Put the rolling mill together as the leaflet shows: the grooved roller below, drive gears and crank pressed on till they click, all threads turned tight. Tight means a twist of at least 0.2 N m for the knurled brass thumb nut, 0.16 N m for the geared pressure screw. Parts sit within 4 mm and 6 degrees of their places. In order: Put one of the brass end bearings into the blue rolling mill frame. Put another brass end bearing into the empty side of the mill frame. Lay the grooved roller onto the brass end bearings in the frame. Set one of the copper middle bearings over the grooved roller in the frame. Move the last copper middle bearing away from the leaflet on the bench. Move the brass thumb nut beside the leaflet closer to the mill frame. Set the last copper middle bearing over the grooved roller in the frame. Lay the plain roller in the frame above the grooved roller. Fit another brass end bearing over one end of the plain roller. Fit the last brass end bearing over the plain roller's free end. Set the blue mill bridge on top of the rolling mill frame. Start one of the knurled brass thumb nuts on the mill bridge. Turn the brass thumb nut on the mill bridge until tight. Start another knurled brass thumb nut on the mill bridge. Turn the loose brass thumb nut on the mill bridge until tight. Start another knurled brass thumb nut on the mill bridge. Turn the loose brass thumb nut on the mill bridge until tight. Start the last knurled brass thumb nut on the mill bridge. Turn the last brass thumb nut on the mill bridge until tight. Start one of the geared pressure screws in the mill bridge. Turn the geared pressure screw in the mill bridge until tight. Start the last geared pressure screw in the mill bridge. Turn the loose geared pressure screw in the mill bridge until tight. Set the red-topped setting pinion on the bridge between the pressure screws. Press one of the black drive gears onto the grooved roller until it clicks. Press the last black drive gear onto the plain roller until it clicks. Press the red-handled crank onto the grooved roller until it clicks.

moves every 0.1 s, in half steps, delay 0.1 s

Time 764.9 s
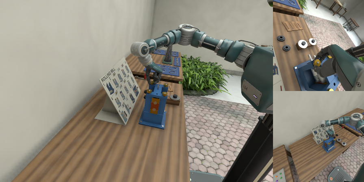C528 R533588450499600499594502533017t516532624i523565625m505563625r490542556l478542551e577525481

R502494499500614500500
R503494497498614501500
R504496499497614500500
R504496499497612500500t502531485m501486493e565504563
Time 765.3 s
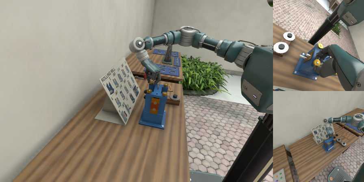C528 R533588450499600499589501454016t517532623i525565625m505562624r490543556l478542551e582527489

R506496498500612500500
R506496498500612500500
R505498496500614500500
R505498496500612500500t504532486i496484494m499487494e587488548
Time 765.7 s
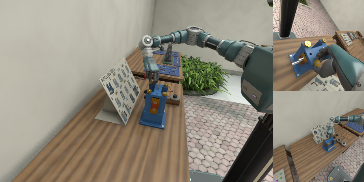C528 R533588451499600499530499405016t515531623i525564625m506562624r490543556l478542551e597528501

R505498496500608500500
R505498496500600500500
R503498495500578500500t504533485
R503498495498542501500m500486493
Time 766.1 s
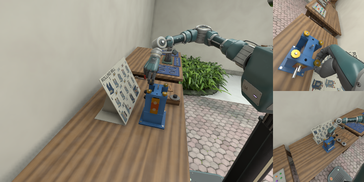C528 R534588451499600498456498410017t515531624i523564625m505562624r490543556l478542551e613525510

hold
Rt505534484i498483494
hold
Rt502520493i499490497m501492497
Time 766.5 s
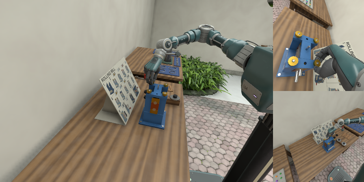C528 R534588450498600497440497420017t514531623i523564625m505562624r490543556l478542551e617524511

R502498496503496500500t500502500i500499500m500499500
R502498496503488500500t500499500i500501500m500501500
R502498496503474500500t500499500i500502500m499502500
R503498497503450500500t500500499i500502500m500502500
R500498500502418499500t500499499i500503500m500503500
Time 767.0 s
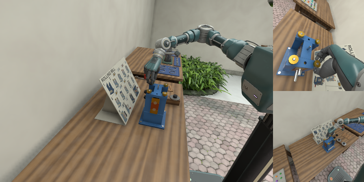C528 R534587450498600498455498411022t515528624i523566625m505564625r490543556l478542551e614525510

R499498498500394500500t500494500i500506500m501506500r500499502l500499501
R499498496500382500500i500504500m501507500r500500504l501498505
R500498497501380502500m501504500r500499504l500498503
R500496497501382502500r500497505l501498506
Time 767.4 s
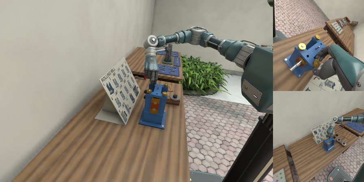C528 R533587450499600498520498402033t515523624i523571625m505571625r490543559l478540554e602527504

R500496497501382502500i501500500r500497504
R502496499503382500500r500499504l501499504
R502498499503382500500r500501503e436490433
R500498497503382500500r500500502e446466433
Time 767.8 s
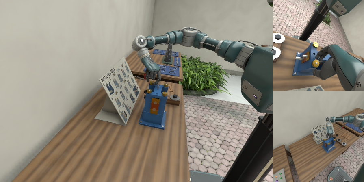C528 R533587450498600497586500449034t514522624i524571625m506571625r490540564l479539559e585528492

R500498497504382502500l500500501e459442435
R503496497504382502500r500500501e472444447
R503496497504382502500i500501500
R502498499504384502500e496460477
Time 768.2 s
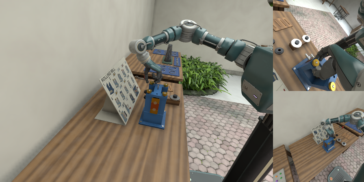C528 R533587449499600497596502529034t514522624i524571625m506571625r490540566l479539560e577519480

R502500499503384500500e507452486
R503498497503384500500
R505500496501384502500
R503500497501384502500
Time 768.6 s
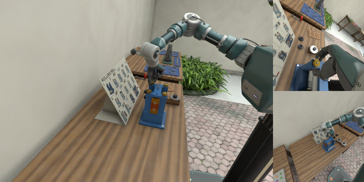C528 R533587449499600498544502590034t514522624i524572625m506571625r490540566l479539560e578511477

R504500499501384502500
R504500499503384500500
R504500499503384500500
R503502497500384500500e578526580
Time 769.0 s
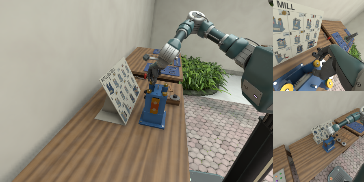C528 R534587449499600498454501589034t514522624i524572625m506571625r490540566l479539560e590508490

R504502499500404500500e574542576
R503500500501446502500
hold
hold
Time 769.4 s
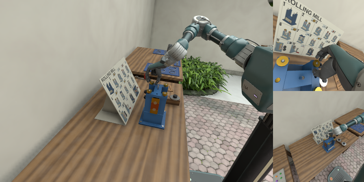C528 R534587450499600499420500560034t514522624i524572625m506571625r490540566l479539560e600513500

hold
hold
hold
R501500502
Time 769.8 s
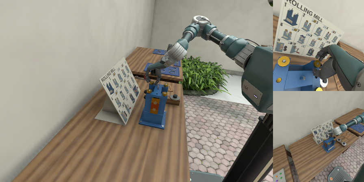C528 R534588449499600498420500560034t514522624i524572625m506571625r490540566l479539560e600513500

hold
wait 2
Rt501505500i500496500m500496500
R503500500500502500500t501510500i500490500m500490500
R503500500500504500500t500503500i500497500m500498500
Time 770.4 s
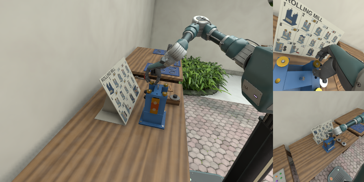C528 R534588450499600498420500561033t515522624i524571625m506570625r490540566l479539560e600513500

R503500497500510500500t501510498i499496499m500496499r500500499l500500499
R502498496500526500500t502522492i498492497m500492496r500500497l501500497
R500498497500544500500t503530489i498487496m500487495
R497498497500568500500t503523492i499489497m500491497r500500497
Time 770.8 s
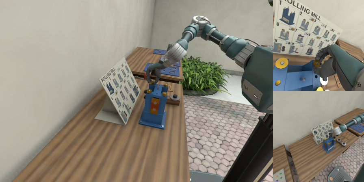C528 R534588450499600498426500567019t515530623i523565625m506564624r490540565l479539559e598513498

R497496497500590500500t504526490i498488496m500490496r500500497l501500497e439494445
R497496497500602500500t505530487i498486495m499489495
R497496497500606500500t506534484i498485494m499487493r500500497
R499496498500606500500t507535483i498484494m499486493r499500497l500500498e454512453
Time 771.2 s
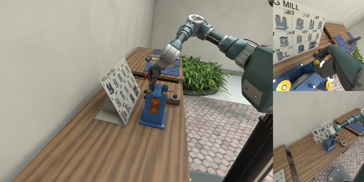C528 R534588450499600498474502597017t513531623i523564624m506563624r491540561l480539555e587513489

R499496498500604500500t507537482i497481493m500482492l500500498e464492452
R497494500500604500500t508537482r500501497
R497494500500606500500r500501498l500501499e476510473
R498496501498606501500
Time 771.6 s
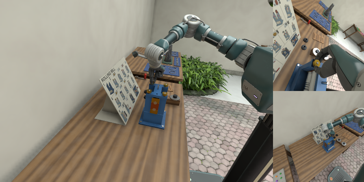C528 R534588450499600498545502589017t513532623i523564625m507563624r490540558l479539553e579513479

R498496501498604501500
R498496501498604501500t508536483m498482492r500501499l500501499
R498496501500606500500e502518511
R500496503500606500500t508534484i498481493m499483492l500501499
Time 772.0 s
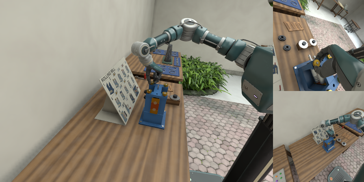C528 R533588450499600498593502537016t514532623i523564625m507563624r490541557l479540552e577518479

R501496502500600500500t507534484r499501499l500501499
R501496502498578501500
R501496502498554501500t506532485i497482494m499484493r499501499
R501496502500540500500t507531486m498484493
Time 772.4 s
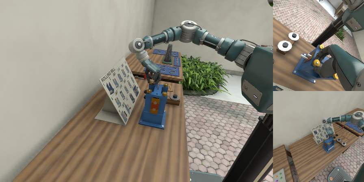C528 R533588450499600498596500472016t514532623i525564625m507563625r490542556l478541551e580521484

R501496502500536500500i496483494r500501500
R503496500500536500500t508530487i496484494m498485493
R503496500500536503500t508528488
R503498500500536503500m500486493
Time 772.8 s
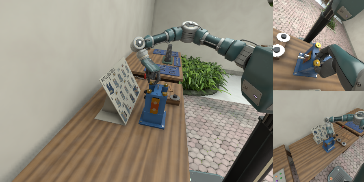C528 R533588450500600498585499448017t513532623i524564625m506563625r490543556l478542551e583521488

R503498500500536500500
R502498499500536500500t510529488
R502498499500536500500t511530487m499484493
R502498499500536500500
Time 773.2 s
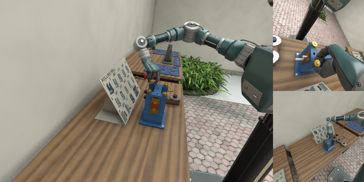C528 R533588451499600498568499427017t511532623i524564625m506564625r490543556l478542551e588522493

R502498499500536500500t513531486
R500498497501536502500
R500498497500536503500
R500498497498536501500t509532485i497484494m501482491
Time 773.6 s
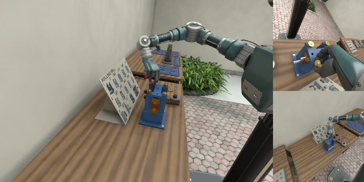C528 R533588451499600499551499414016t515532623i524563625m505564625r490543556l478542551e592522496

R500498497500534500500m501481491
R500498497500524500500m500481491
hold
hold
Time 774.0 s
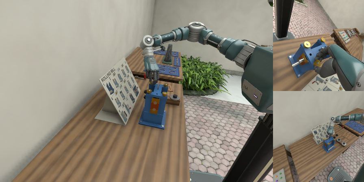C528 R534588451499600498531498405016t513533623i525562624m506565625r490543556l478542551e596522500

R499498496t512531486
R499498496501504502500
R499498496501518502500
R499498496500532500500
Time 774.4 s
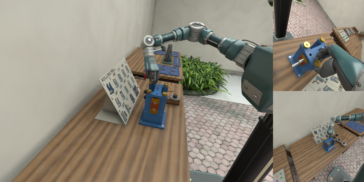C528 R534588451499600498529499404015t513533623i525562624m505565625r490543556l478542551e597522500

R499498496498528501500
Rt513530486
hold
hold
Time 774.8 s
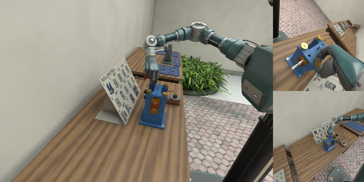C528 R534588451499600498516498401015t512533623i525561624m505565625r490543556l478542551e600522502

R499498496501518502500
R499498496501534502500t515530487i496486495
R497498497500530500500
hold
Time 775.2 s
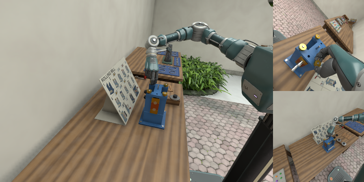C528 R534588451499600498503498400016t512532623i525561624m505565625r490543556l478542551e602521504

hold
R497498497501520502500t516529487i497488495m500482491
R497500497501534502500t516528488m500483492
R497498497500530503500t517528488e522492510
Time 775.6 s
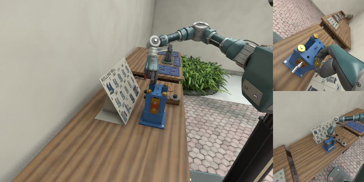C528 R534588451500600498493498400016t512532623i525561624m506565625r490543556l478542551e604521505

Ri496489496
Rt502525490i497488496m499478490
Rt491511495i498490497m500485494
Rt493507497m500489496
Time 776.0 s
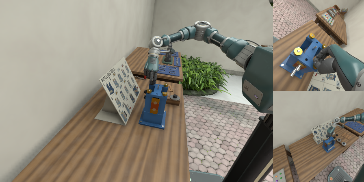C528 R534587449499600498485497401000t529552616i523558624m505557623r490543556l478541551e606520506

Rt492499501i499495498m500496498r500499502l500499501
Rt491482506i500506500m500506500r500499504l501498505
Rt490470508i501513501m500513501r500498508l501497506
Rt488466508i501512501m500513501r500499505l501499507
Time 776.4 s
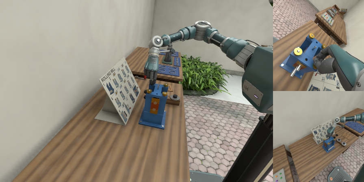C528 R534587449499600497484497401000t528552616i523561624m506562624r490542559l478540553e607520506

Rt486462508m500509502
Rt484460507m500503501r500500502
Rt482458506r500500502
Rt480456505r500500502l500500501
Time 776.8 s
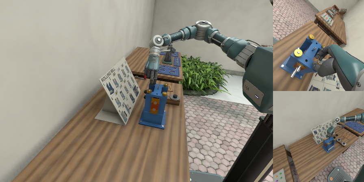C528 R535586449499600497484497401016t527541619i524571625m506573625r490541564l479539559e607520506

Rt479457503
Rt496499500r500499501
Rt505517501
R506492492t507520501
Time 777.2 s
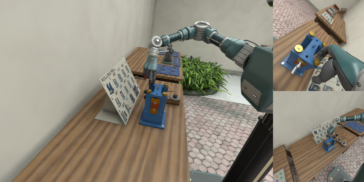C528 R533588451499600498484497401053t508504624i524572625m506572625r490541565l478539560e607520506

Rt505513500
hold
Rt501503500
hold
hold
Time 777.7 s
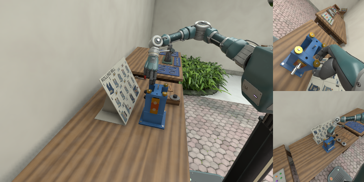C528 R534587451499600498484498401035t515521624i524572625m506572625r490540566l478539560e607520506

hold
R502498496
hold
R502498496
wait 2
R502498496502498499500m500499500
R502498496502494499500
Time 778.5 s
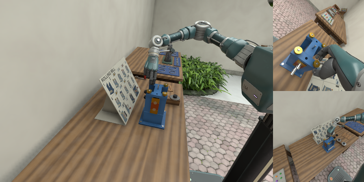C528 R534587450499600498484498401035t515522625i524572625m506572625r490540566l478539560e607520506

R500498497500482500500
R502498499498464501500
R502498499501432502500
R500500497501404502500
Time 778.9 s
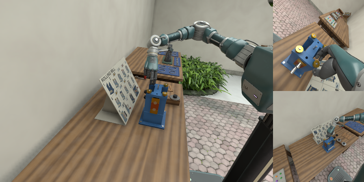C528 R533587450499600498497498400034t515522625i524572625m506571625r490540566l478539560e604520504

R499502496500388500500
R499504496500392500500e421506437
R502502496500428500500
hold
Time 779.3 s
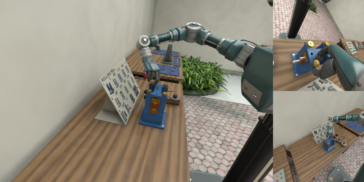C528 R533588450499600498563499422034t515522625i524572625m506571625r490540566l478539560e589522494

hold
R503498500503500500500
hold
hold
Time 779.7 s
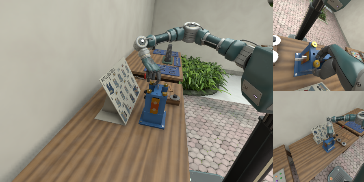C528 R533588450499600498572499431034t515522625i524572625m506571625r490540566l478539560e587522492

hold
hold
Rt500506500i500495500m500494500
R503500497500502500500t500511500i500490500m500489500
R503500497500506500500t500503500i500497501m500498500
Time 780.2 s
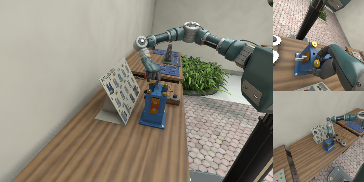C528 R533588450499600498572500431032t515523625i524571625m506570625r490540566l478539560e586522491

R502500499500510500500t501512497i499495499m500495498r500500499l501500499
R502500499500524500500t503525491i498489496m499489495r500500497l501500497
R503500497500538500500t505538483i497481493m499482492
R503498497500540500500t506537482i498481493m499482492r500500497
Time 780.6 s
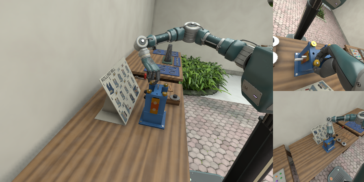C528 R533588450499600498566499425018t514531624i523565625m506564625r490540565l479539559e588522493

R503498497500532500500t508538482i498481493m499481492r500500497l501500497
R502498496500528500500t511537481m499481491
R503498497500526500500t512537482m500481491r500500497
R506498498498526501500t511534484i495483494m502487494r500501497l500500498
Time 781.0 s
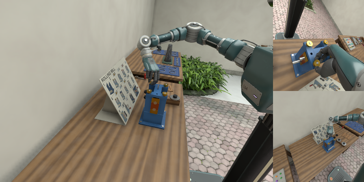C528 R533588450499600498546499411013t510533623i526563625m504560624r490540561l479539555e592522497

R506498498498524501500t512530486i495484494m502489494l500500498
R506498498500516500500t512528488i495487495m501490495r500501498l500500498
Rt513524491i496488496m500490496r500501498l500501498
Rt514522492i496489496m500491496
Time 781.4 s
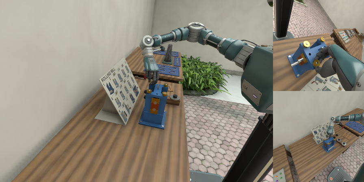C528 R533588450499600498532498405014t509533623i525563625m506562624r490541558l479539553e596522500

Rt514521492r499501499
R505498496500504500500t515521493i497489497r499501499l500501499
R506498498500518500500i497488496m500492496
R506498498500532500500t515524491i497487496m500491496r500502499
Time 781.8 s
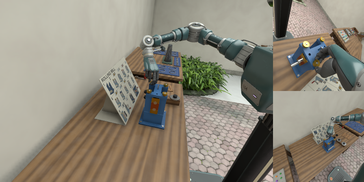C528 R533588450499600498528498404016t510531624i525564625m506562624r490542556l478541551e597522500

R506498498500526500500
Rt511526489m500489495r500501500l500501500
R502500496t510529488i496486495m499486494
Rt511530487
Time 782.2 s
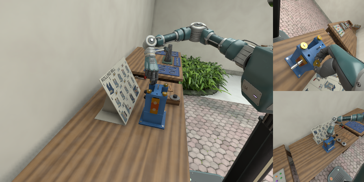C528 R533588451499600498517498401016t514531624i525563625m506563625r490543556l478542551e600522502

Rt508523491i497489496m500489495
Rt503508498i499496499m501497499
Rt500499500i501500500m501501500
R502498496501496502500t500499500i500502500m501502500
R502498496501492502500t501499500i500503500m500502500e492494494
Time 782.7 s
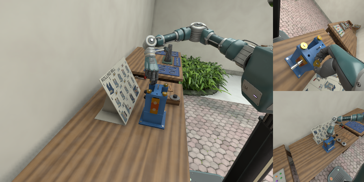C528 R533588450499600498517498401019t513529624i525564625m505563625r490543556l478542551e600522502

R502498499500482500500t501499500i500503500m500503500
R502496499500466500500t501495500i500505500m500506500r500499501l500499501
R500498497500434500500t501492500i499506500m500507500r500500503l501498503
R500500497501410502500t501494500m501505500r500499504l501498505
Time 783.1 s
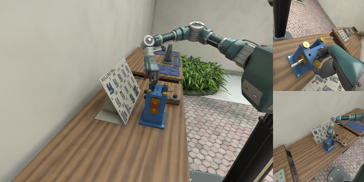C528 R533587450498600498535499406027t514526624i525568625m506568625r490543556l478541551e597521500

R499502496502432499500r500497505l501499503
Rr500498506l501498503
R504498499500496500500r500500504l501498503
Rr500501503
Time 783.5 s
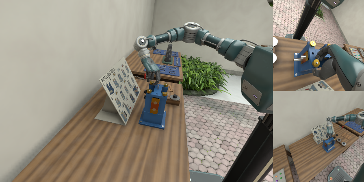C528 R533588450499600498567499426035t515521624i524572625m507572625r490540563l479539556e587522493

Rt500503500i500498500m500498500r500500503l500501503
Rt500508500i500492500m500492500r500499502l500501502
Rt500512500i500489500m500489500
Rt501509498i499496499m499497499r500500499l500501500
